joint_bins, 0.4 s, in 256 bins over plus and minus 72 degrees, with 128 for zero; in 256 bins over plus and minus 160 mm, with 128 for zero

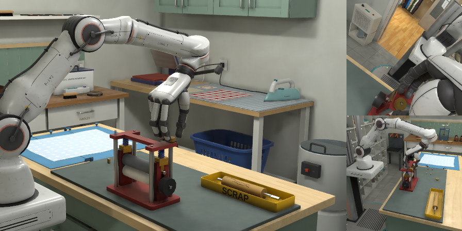R joints 8 37 68 -65 146 112, 575 -114 242, 1 -1 -100, -100 -4 -1, 38, tips 22 37 177, 34 96 178, 9 95 178, -14 57 92, -31 56 80. Torso joints 578. Base. Camera -561 -1324 660, 67 71 -21, 73 -68 1

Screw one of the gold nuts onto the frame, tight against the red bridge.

127 127 129 127 126 125 70 127 130 127 128 127 128 128 128 128 128 128 128 128 128 130 128 128 128 128
